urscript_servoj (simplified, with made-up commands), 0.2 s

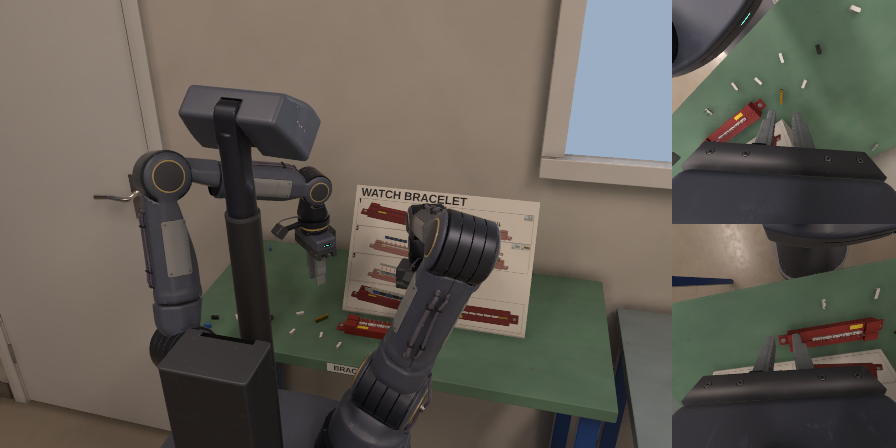R joints 10 -5 21 121 -19 69 24, 306 -221 97, 0 -1 -100, 9 100 -1, 24. L joints -32 20 8 100 -19 73 4, 365 33 121, 0 0 -100, 69 73 0, 23. Torso joints 483. Base. Camera -766 -379 887, 84 27 -47, 29 -96 -3
right: servoj([0.1800, -0.0958, 0.3728, 2.1127, -0.3394, 1.2052, 0.4182])
right: rq_move(199)
left: servoj([-0.5547, 0.3523, 0.1337, 1.7540, -0.3284, 1.2815, 0.0628])
left: rq_move(202)
set_torso([0.483])
set_base([0.000, 0.000, 0.0000])

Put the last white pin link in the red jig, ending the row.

right: servoj([0.1090, -0.0535, 0.4521, 2.1874, -0.3410, 1.1385, 0.5362])
left: servoj([-0.5108, 0.2740, 0.0881, 1.7713, -0.3213, 1.3140, 0.1156])
